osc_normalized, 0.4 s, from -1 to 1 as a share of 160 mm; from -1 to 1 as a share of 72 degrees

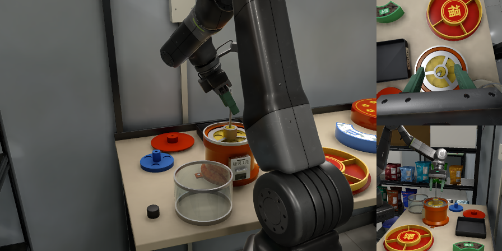R 297 -426 1012, -39 -26 -88, -56 83 0, 60. Camera 35 536 1364, 35 -86 -38, -93 -37 -3

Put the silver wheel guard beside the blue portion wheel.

[0.000, 0.006, -0.200, 0.002, 0.004, 0.000, -0.10]
